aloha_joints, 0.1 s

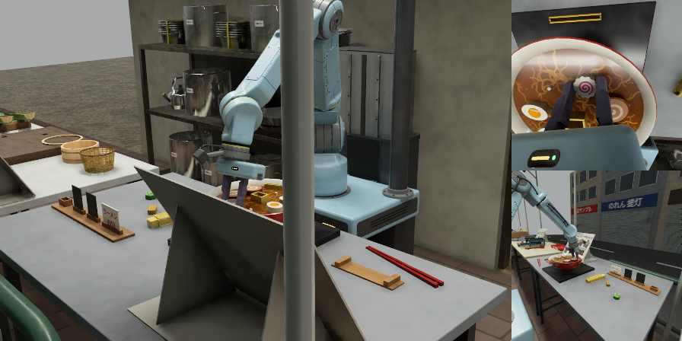R joints -45 28 -35 112 23 33 149, 550 152 107, 32 7 -95, 21 -98 0, 31. Torso joints 450. Base. Camera 1309 1106 540, -64 -72 -29, -74 67 -3
[-0.778, 0.483, -0.611, 1.962, 0.406, 0.573, 2.600, 0.42, 0.450, 0.000, 0.000, 0.000]

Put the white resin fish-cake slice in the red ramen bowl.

[-0.778, 0.482, -0.612, 1.963, 0.405, 0.573, 2.600, 0.56, 0.449, 0.000, 0.000, 0.000]
